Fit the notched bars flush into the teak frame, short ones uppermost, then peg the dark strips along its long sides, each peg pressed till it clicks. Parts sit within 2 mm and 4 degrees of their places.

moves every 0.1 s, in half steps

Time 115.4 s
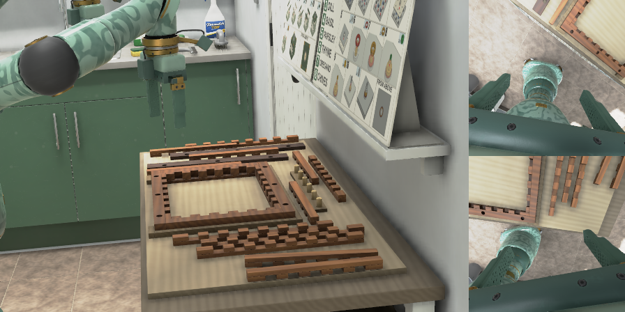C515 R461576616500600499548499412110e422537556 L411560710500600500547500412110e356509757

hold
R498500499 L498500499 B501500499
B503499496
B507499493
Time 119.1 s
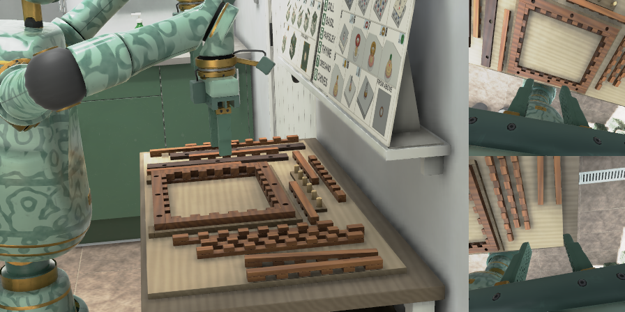C515 R488582577500600500529500404036e431539534 L474565687500600501520501402029e438511749

R525562525500448500500 L515552579500466500500
R526564530500446500500 L516560590500462500500
R528564530501444498500 L518564597500460500500
R528564530501444498500 L519566599500458500500
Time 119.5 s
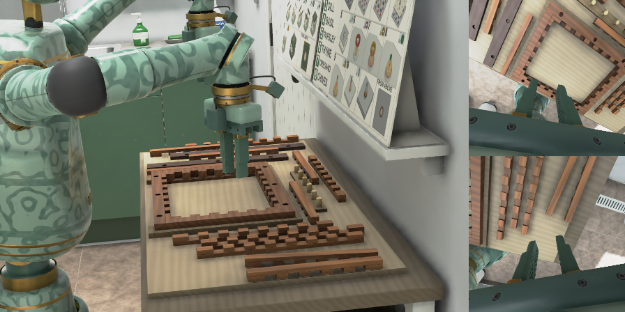C515 R493596583499600499564500423029e438543537 L477577705500600500546500411030e435517763

R526562528500444500500 L519566601501456498500
R526560528500444500500 L519566601500456500500
R526558528501444498500 L519564601500458500500
R526556528501444498500 L519562601500458500500
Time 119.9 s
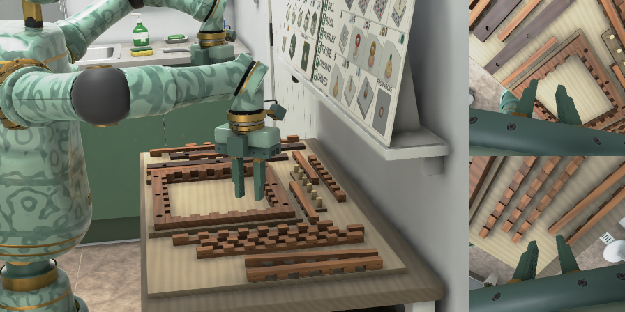C515 R499609589499600499589501455029e445548541 L481592726499600500571500430030e429526775

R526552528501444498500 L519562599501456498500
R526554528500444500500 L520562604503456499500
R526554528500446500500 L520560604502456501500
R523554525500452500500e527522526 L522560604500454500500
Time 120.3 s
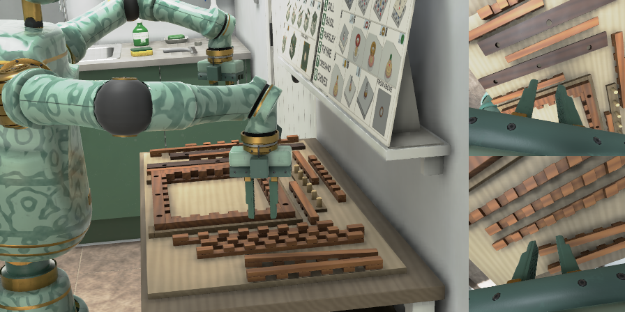C515 R505621596499600499600501494029e453554547 L485605748499600500590501456030e424535783

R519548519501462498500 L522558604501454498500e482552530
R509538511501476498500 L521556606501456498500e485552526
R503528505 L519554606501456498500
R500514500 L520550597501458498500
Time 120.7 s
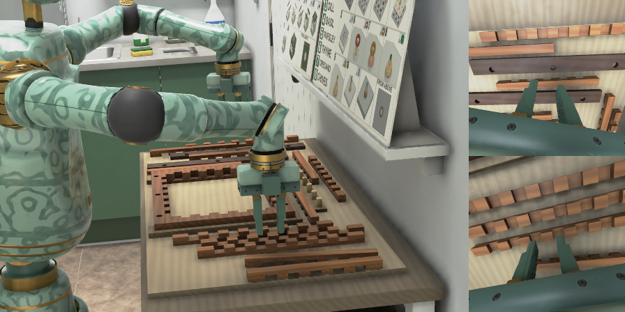C515 R507630599499600499599501513029e456558550 L489618770499600500599501487030e421544788

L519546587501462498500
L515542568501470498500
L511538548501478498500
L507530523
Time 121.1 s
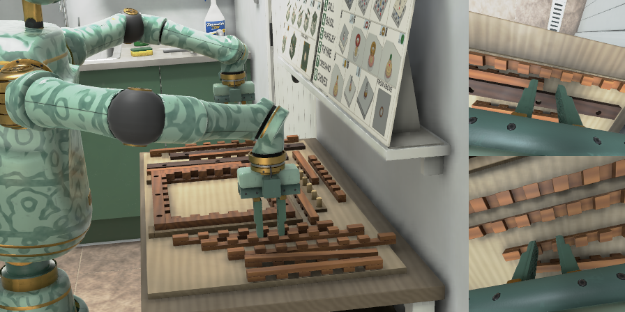C515 R507630599500600499599500513029e456558550 L491627785500600500599500510030e423550788

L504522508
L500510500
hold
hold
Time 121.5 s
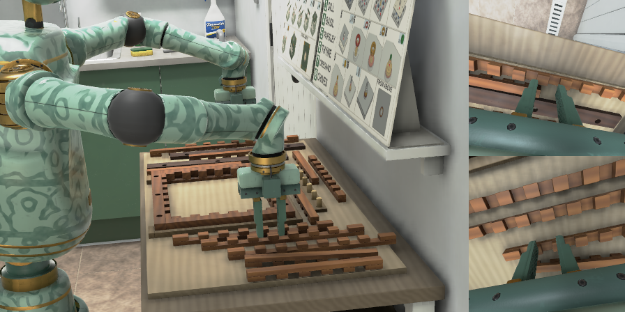C515 R507630598500600499599500512029e456558550 L492630786500600500599500511030e423551788

hold
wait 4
R499492502 L493502502501500503500
R500486506 L487508502
R502484524 L489508502
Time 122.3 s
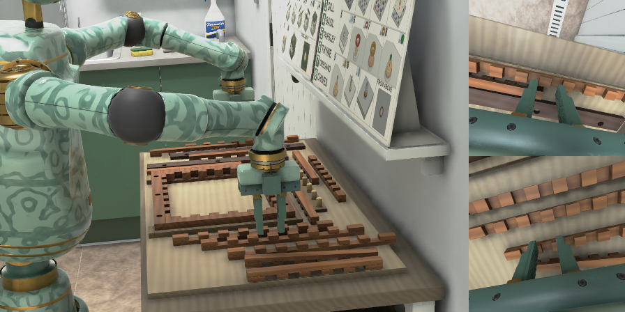C515 R507628599500600499599500512029e456558550 L490631787499600501599501511030e423552788

R504490539503498499500 L495508503
R506500544 L498514499
R506508538503500499500 L499520497
R502514524 L499520497
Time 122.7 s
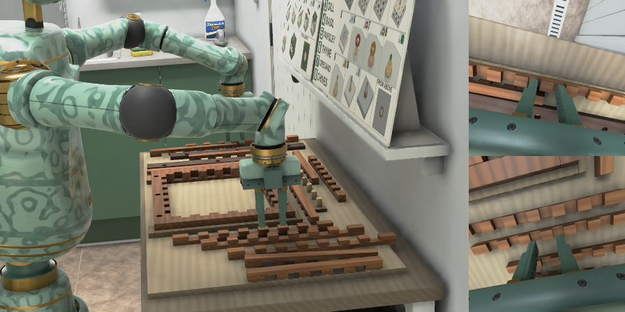C515 R509629608500600501599500513029e460558555 L490635787499600501599501511030e423553789

R499514508 L500514500500500500470
R500510500 L500508500
R500502500
hold
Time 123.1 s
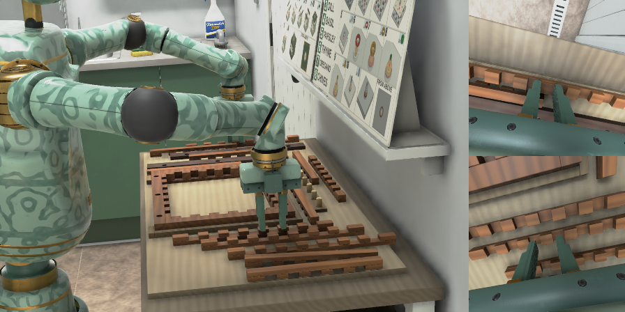C515 R509631608500600501599499513029e460559556 L490636787499600501599501511020e424554788

L498500499
L498494499
L498482499
L497462497
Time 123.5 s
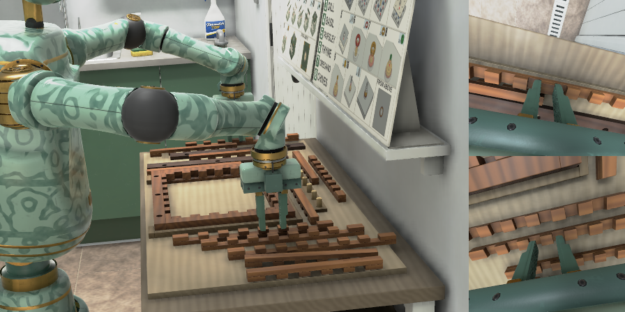C515 R509631609500600501599499513029e460559556 L490634787499600501599501511020e423553788

L495448490500504500500
L490444467500514500500
L481452443500524500500
L473464417500534500500e489472502
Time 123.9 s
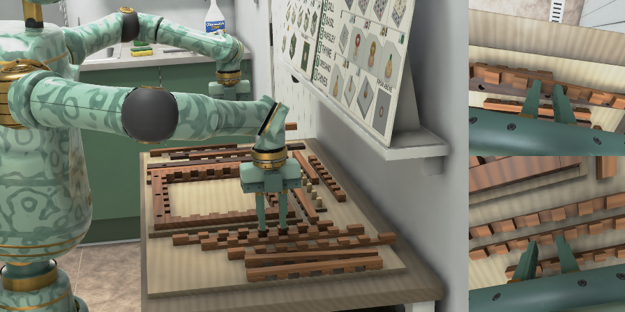C515 R509631609500600501599500513029e460559556 L488623778500600501600500499020e420549790

L469474397500542500500
L467484385498548499500
L466494381497548501500
L466498381497550501500
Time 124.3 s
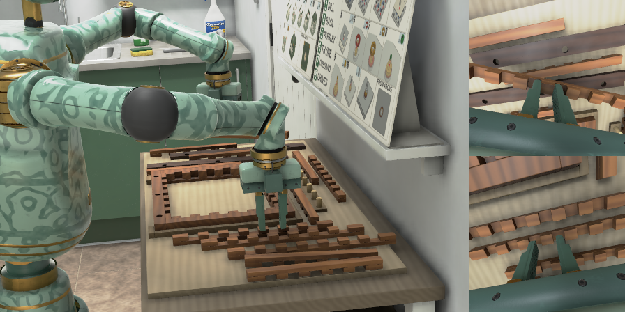C515 R509631609500600501599500513029e460559556 L481621754500600501594500466020e421545789

L465500378498550499500
L465498378498550499500
L463500378498550499500
L465500378497550501500
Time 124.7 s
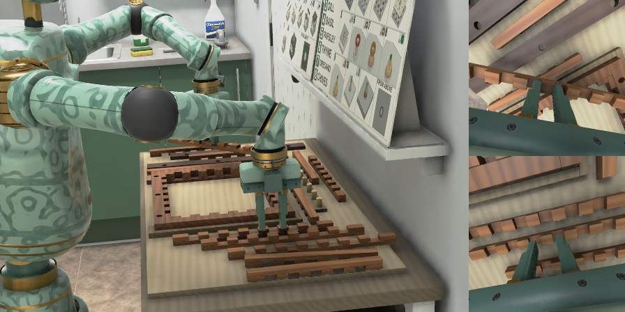C515 R509631609500600501599499513029e460559556 L474621729501600500575499434020e429543783

L465500378497550501500
L465500378498548499500
L464500380498548499500
L464498380498550499500
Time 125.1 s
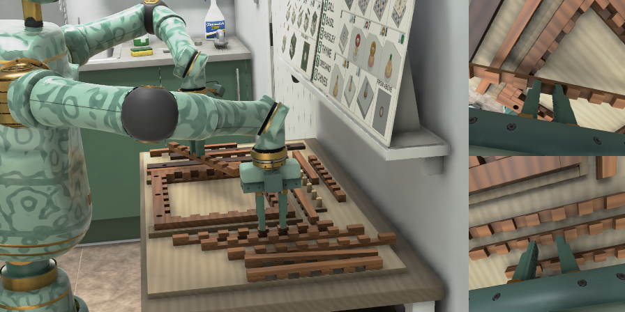C515 R509631609500600501599499513029e460559556 L468621704500600499548499412020e442542770

L466500383498548499500
L467504392498544499500
L471508406497538501500
L478514427497530501500
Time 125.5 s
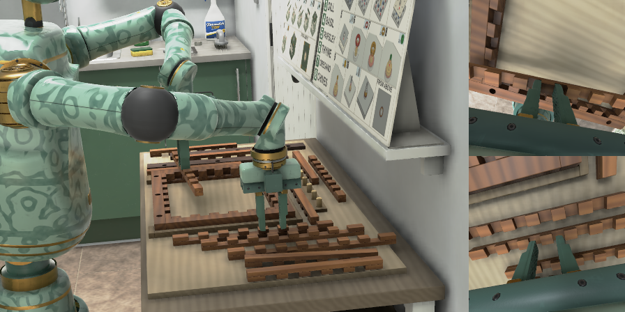C515 R509631608500600501599499513029e460559556 L462622682500600499519499402020e452542752

L486520449498522499500
L492524474
L497522490498504499500
L498512499
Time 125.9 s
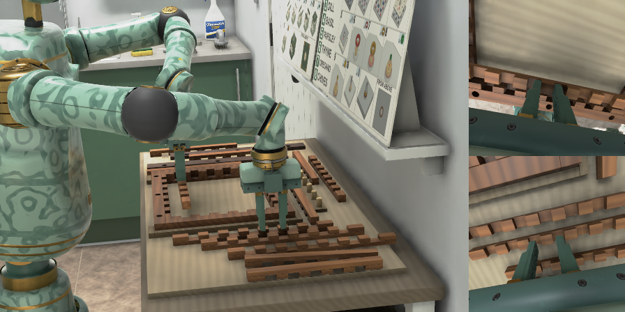C515 R509631608500600501599499513029e460559556 L460627677500600498511498401020e456546746

hold
hold
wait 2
R500504500 L498504499
R500510500498498499500 L496508499502500501500
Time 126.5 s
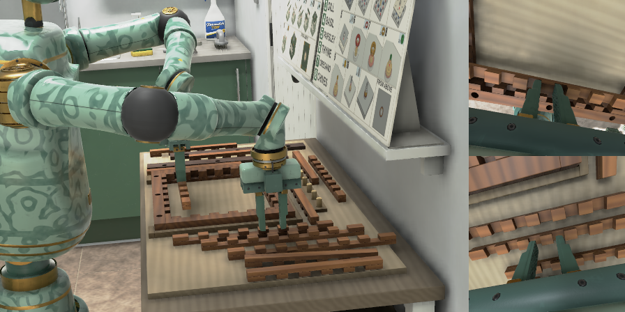C515 R509631608500600501599499513029e460559556 L460627677500600498511498401020e456547746

R497516501 L494512498
R497518501 L496512499
R498516499 L499508502
R500512500 L501506504
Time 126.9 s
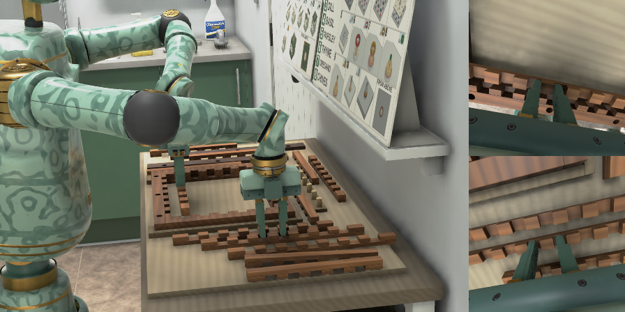C515 R509635609501600500599499514029e461561556 L460629677500600499511499401020e456548745

R500508500 L499506504500500500500
L499508502502500501500
L498510499504500501500
L499512497
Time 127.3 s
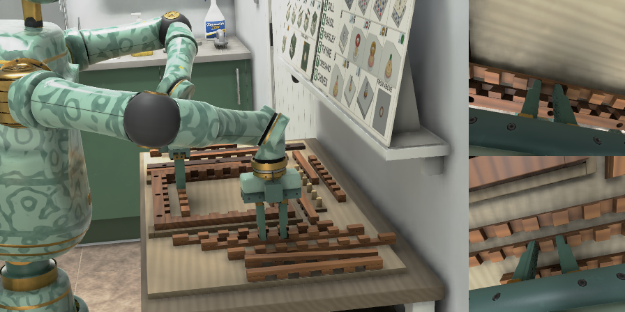C515 R509636609501600500599499514029e461561557 L460631678499600500511500401020e457549745

L499514497
L500512500
L498508499
hold
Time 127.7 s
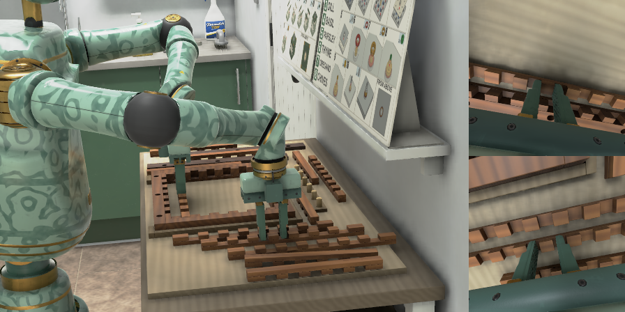C515 R509636609501600500599499514029e461561557 L460634677499600501511501401020e457551744

hold
R498500499500500500471 L500500500500500500510
L500500500500500500509
hold
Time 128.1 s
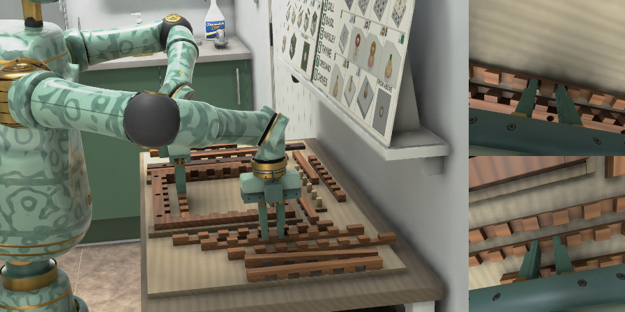C515 R509636609501600500599499514020e461561556 L460634677499600501511501401029e457551743

R500498500
R500496500 L498498499
R500488500 L498492499
R497476501 L500480500
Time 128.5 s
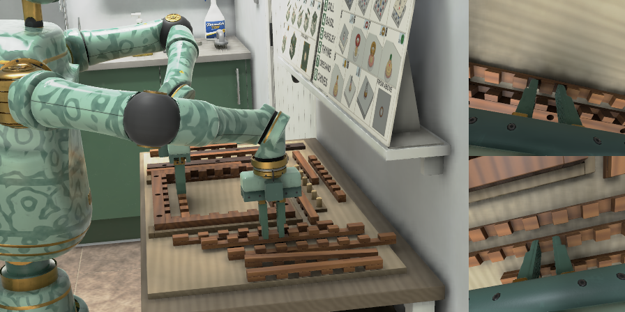C515 R509634609501600500599499514020e461561556 L460633677499600501511501401029e457550743

R498460506500498500500 L501464504501500498500
R497450514500490500500 L503454510500500494500
R494452536500476500500 L511452523501500484500
R492462556500462500500 L518460540503500472500
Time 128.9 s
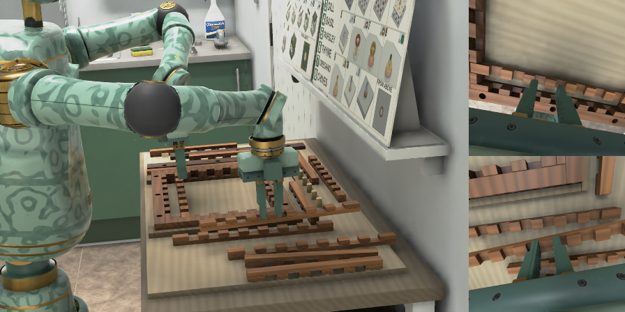C515 R508625613501600500597499526020e461557557 L462624681508600501511500401029e455543746

R491474571500452500500 L526476555505500461500
R490484579500446500500 L529490563504500457500
R489492583500444500500e529498552 L527496558505500460500
R490496581501444498500e528500554 L523498546505500468500
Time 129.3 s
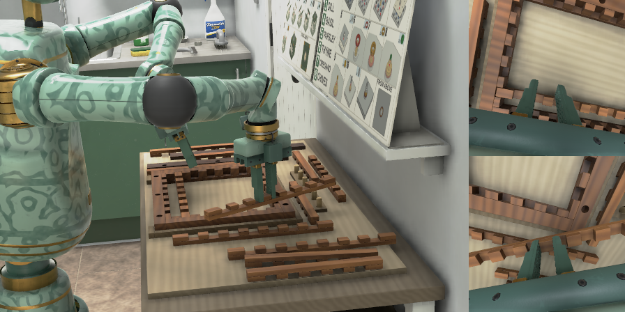C515 R506622630500600500579500561020e467556567 L467621693536593504511500401029e451538754

R490498579501444498500 L515498530501500477500
R490498579500446500500 L509498518501500485500
R490498581502446501500 L503498510
R490500581503446499500
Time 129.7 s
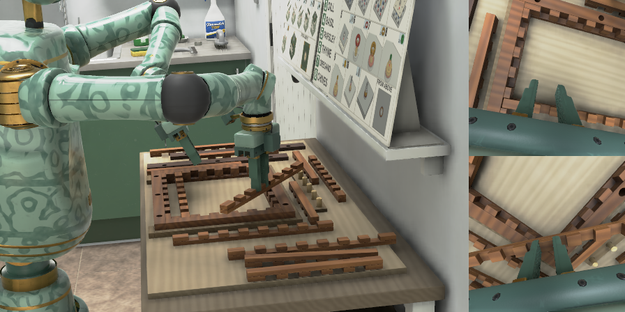C515 R503622647500600501549499587020e472558579 L469621696544590505511500401029e449539758

R490500579503444499500
R490500581501444498500
R490500579501446498500
R489502576502448501500
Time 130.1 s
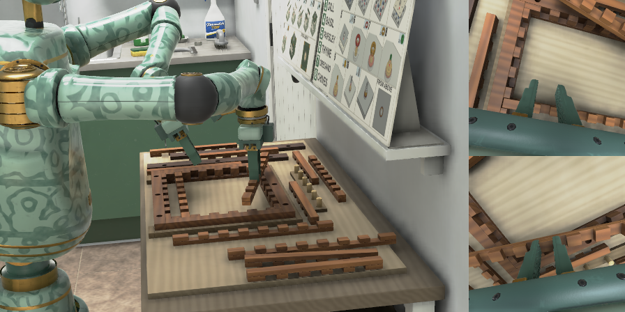C515 R501623664500600502510498599020e475561593 L469621696544590505511500401029e449539757

R491506564502454501500
R493510551503466499500
R496514530501480498500
R498516512500492500500
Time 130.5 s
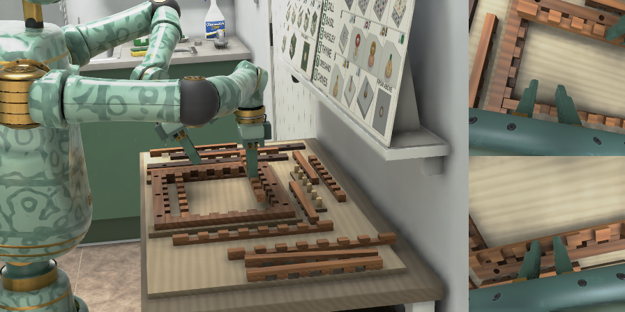C515 R500625673500600502488498599020e475565603 L469621696544590505511500401029e449539757

R499512502500498500500
hold
hold
R498498499
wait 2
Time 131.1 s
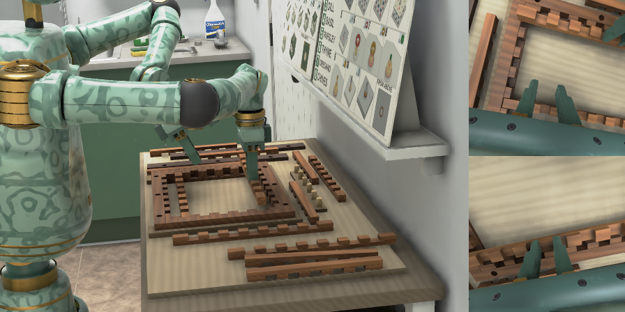C515 R500626673499600502488498599020e475566604 L469621696544590505511500401029e449539758

hold
R499496497
hold
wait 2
R497506501503498499500
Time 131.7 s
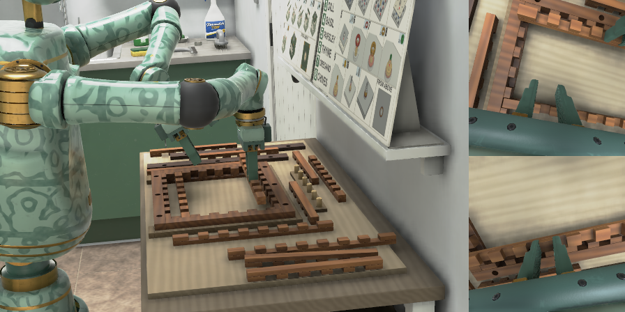C515 R500626673499600502488498599020e475566603 L469621696544590505511500401029e449539758

R496514501503498497500
R496516499
R499512497
R499510497
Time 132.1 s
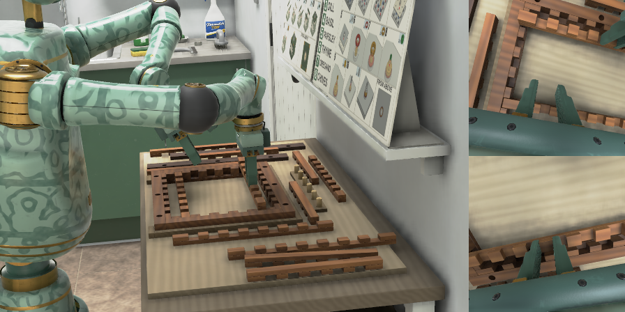C515 R500629673501600503487497599020e475568602 L469621696544590505511500401029e449539758

R499506496
R499506496498500499500
R499506497
R500510500496500499500
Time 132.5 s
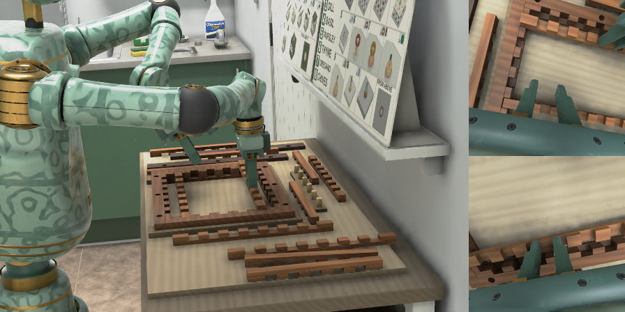C515 R500631672501600503487497599020e475569602 L469621696544590505511500401029e449539758

R500514500
R500514500
R498514499
hold
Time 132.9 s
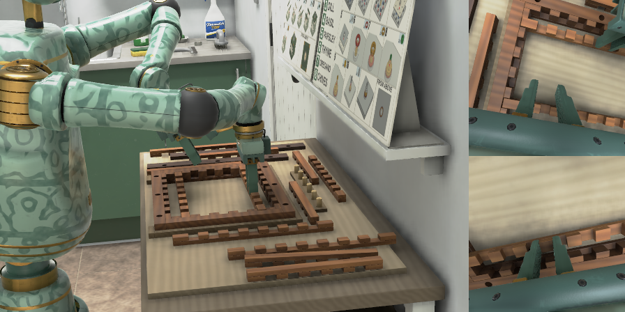C515 R500634672501600501487499599020e474570603 L469621696544590505511500401029e449539757

hold
R498502499500500500510
R498502499500500500509
hold
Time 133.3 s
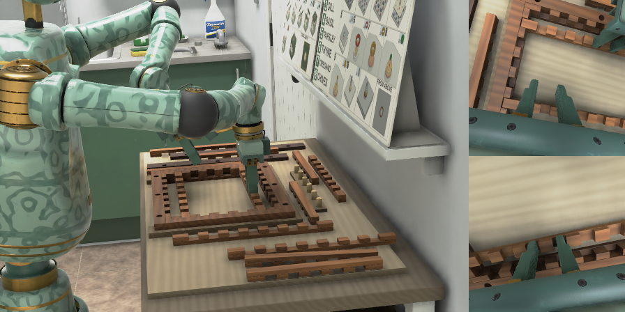C515 R500634673501600501487499599029e474570604 L469621696544590505511500401029e449539758

hold
R500500500
R500492500
R501480498 L502500501
R502466488500506500500 L508500501
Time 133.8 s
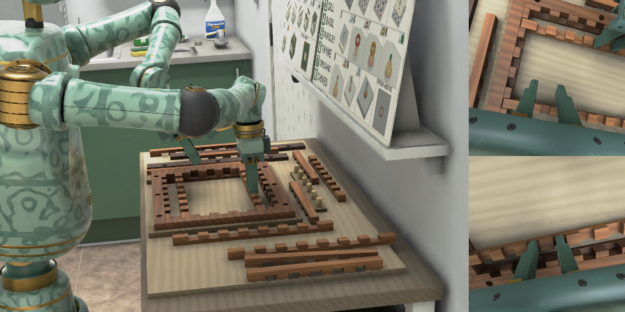C515 R500632672501600501487499599029e475569603 L469621696544590505511500401029e449539758

R505460474500516500500 L518500502
R513464449500530500500 L537500502
R518476428499542502500 L558500505
R523486413499550502500e492474430 L582502509
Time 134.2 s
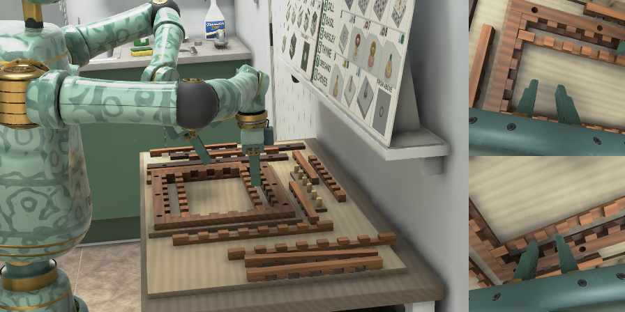C515 R502625663501600501507499600029e475564594 L477622697544590505511500401029e449540759

R525494407500554500500 L598502510
R526496403500556500500 L612502513
R524500403501556503500 L616502512
R526498403501556503500 L621502511
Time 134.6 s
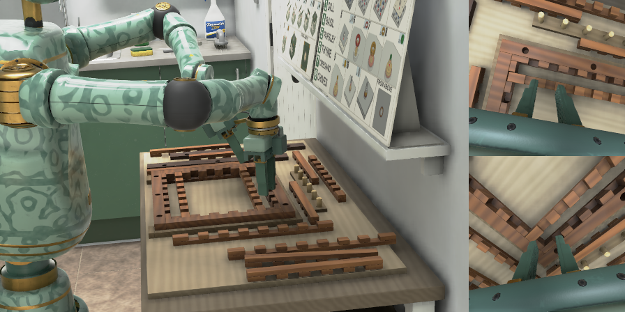C515 R508625643501600501545499589029e472561579 L499623700543590505511501401029e450545758

R527500401499558502500 L621502511
R524500403500556500500 L621502511
R524500403500556500500 L618502513
R524498403500556500500 L613504511
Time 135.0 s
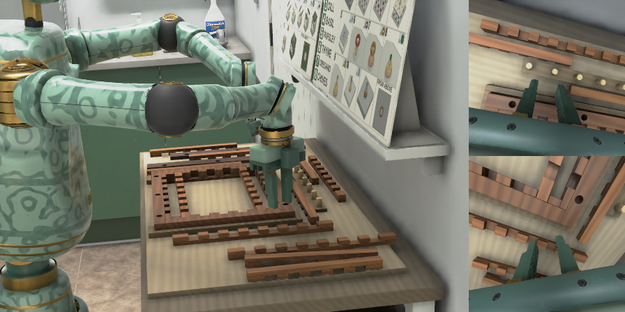C515 R514625622501600501578498563029e467560566 L525624703543590506511501401029e455552751

R524498405499556502500 L601508509
R523502407499554502500 L580516508
R523506413500550500500e482494471 L555522506499500496500
R518514428500542500500 L529524501
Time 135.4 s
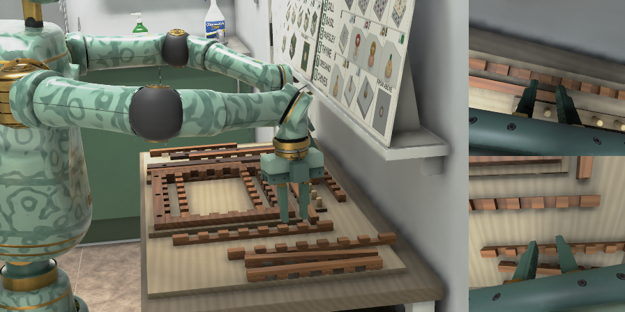C515 R520626603500600501596499528029e462559558 L542627705543590506511501401029e458560739

R514518448498530499500 L511520499
R506524470498516499500
R501522490500506500500
L498500499
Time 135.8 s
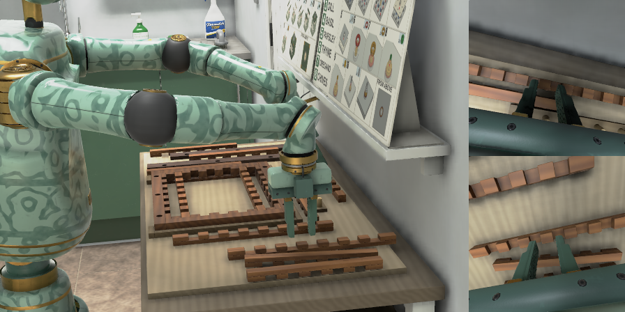C515 R522630596500600501599500513029e461561557 L543630705544590506511501401029e459563738

hold
R498500499
R498500499
hold
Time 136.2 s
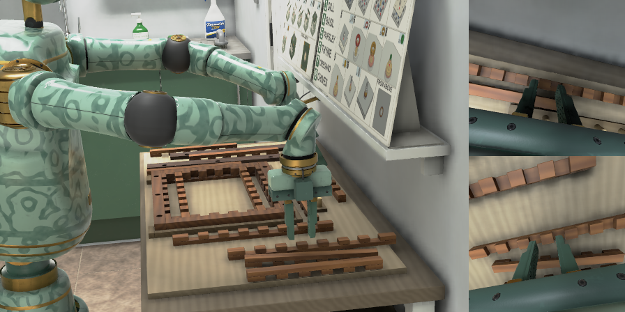C515 R522631595500600501599500513029e461561557 L543630705544590506511501401029e459563738

hold
R499498502
hold
R499498502
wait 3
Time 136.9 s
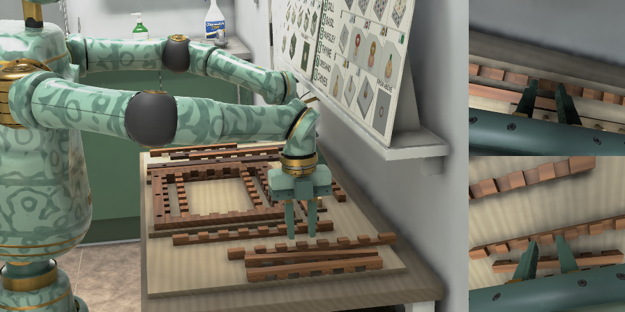C515 R522631596500600501599500513029e461561557 L543630705544590506511501401029e459563738

R498504499 L499504502501502503500
R499508502498500499500 L499510504
R499514502 L497516503
R499518502 L497520501
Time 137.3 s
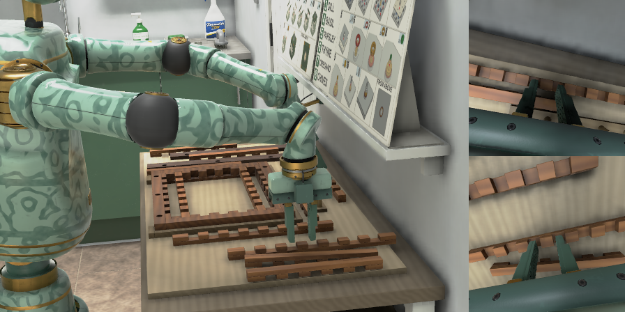C515 R522633596500600500599499513029e461562557 L543633706543590506510501401029e459564737

R498518499 L498522499
R498514499500500500471 L500518500500500500471
R498508499 L500510500
hold
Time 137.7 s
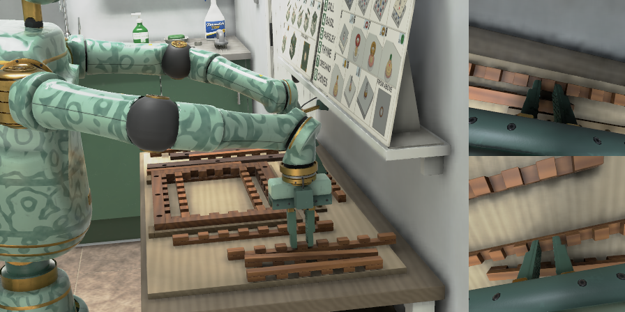C515 R522635596501600500599499513020e461563558 L543636706543590506510501401020e459566736

hold
R500502500 L498500499
R500494500 L498492499
R499482502 L498480499
R497462503500498500500 L496460499e499468510
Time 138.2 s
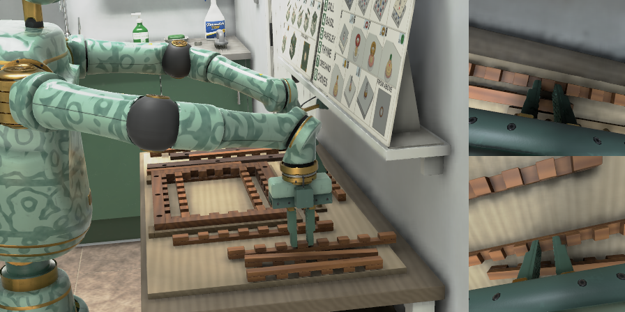C515 R522634596500600500599500513020e461563557 L543635705543590506510501401020e459565737

R492450510500494500500 L485446495
R486450529501484498500 L460446488
R479458550501472498500 L433458479
R472468571500458500500 L407470469
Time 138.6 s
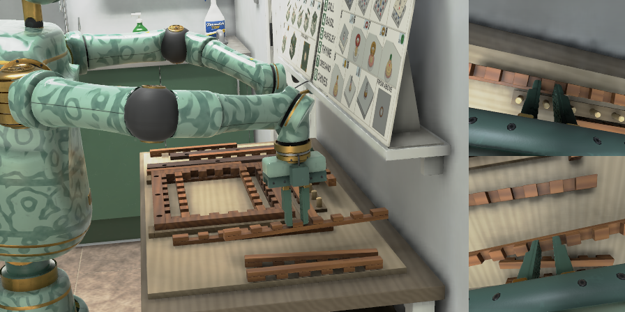C515 R519624602501600501597498525020e461558557 L536625703544590506510501401020e457556744

R465478583500450500500 L390480463
R463486591500448500500e521492532 L381490460497500501500
R463492591500448500500e520494534 L379496459
R460496592500448500500e523498539 L377500458
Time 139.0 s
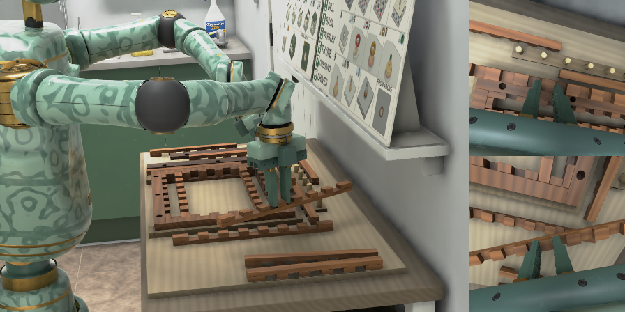C515 R512621620501600501581499559020e465557563 L512622694544590504510500401020e454548751

R462498588501448498500 L381500460
R464498589503446499500 L379500457e501464479
R464498589502446501500 L379500457498500499500e504468470
R462498588500448500500 L385502459
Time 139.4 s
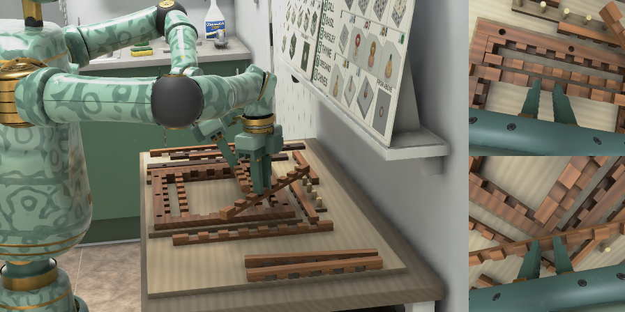C515 R504621638501600502553498585020e470558573 L488621685545589504510499401020e454541748

R460502592501448498500 L394508464
R463498591503448499500 L419512472
R464500589502448501500 L441518480
R465502585500450500500 L466522488
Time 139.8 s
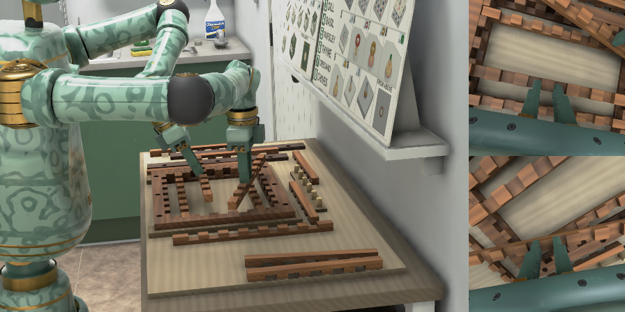C515 R495621657501600502516498599020e474560587 L470624679545589503511498401020e456539740

R470508576501456498500 L487520496
R475512561503464499500 L496512499
R481516544502474501500
R488520523500486500500
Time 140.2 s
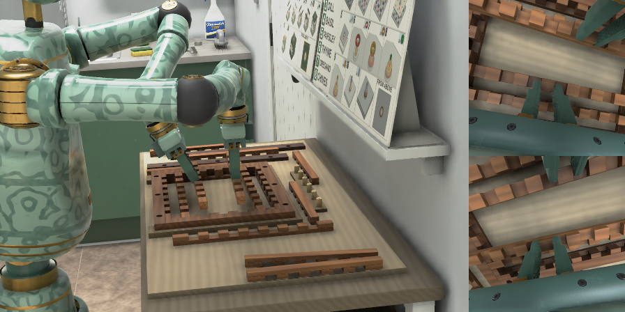C515 R490624671500600503489497599020e475564598 L468627678544590503510498401020e457541738

R495520509
hold
hold
hold
